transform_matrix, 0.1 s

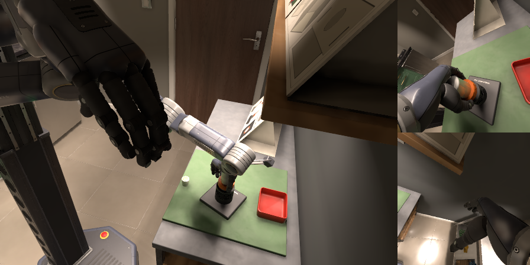R 548 -103 1421, 0 0 -100, 100 0 0, 96, tips 15 -12 123, 21 106 124, 4 106 125, -13 107 122, -28 104 102. L 529 332 936, -1 0 -100, 62 -78 0, 53, tips 16 -13 124, 21 -81 125, 4 -80 125, -12 -75 122, -28 -77 109. Base. Camera 746 -267 1592, -40 70 -59, 84 53 6
right matrix: 0.000 1.000 -0.003 0.548 1.000 0.000 -0.003 -0.103 -0.003 -0.003 -1.000 1.421; gripper: 0.096; thumb: 0.015 -0.012 0.123; index: 0.021 0.106 0.124; middle: 0.004 0.106 0.125; ring: -0.013 0.107 0.122; little: -0.028 0.104 0.102
left matrix: 0.783 0.622 -0.005 0.529 0.622 -0.783 -0.005 0.332 -0.007 0.000 -1.000 0.936; gripper: 0.053; thumb: 0.016 -0.013 0.124; index: 0.021 -0.081 0.125; middle: 0.004 -0.080 0.125; ring: -0.012 -0.075 0.122; little: -0.028 -0.077 0.109
base: 0.000 0.000 0.000

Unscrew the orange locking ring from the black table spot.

right matrix: 0.000 1.000 -0.001 0.547 1.000 0.000 -0.002 -0.104 -0.002 -0.001 -1.000 1.421
left matrix: 0.785 0.619 -0.005 0.528 0.619 -0.785 -0.006 0.332 -0.007 0.001 -1.000 0.936; gripper: 0.038; thumb: 0.016 -0.022 0.123; index: 0.021 -0.076 0.125; middle: 0.004 -0.076 0.125
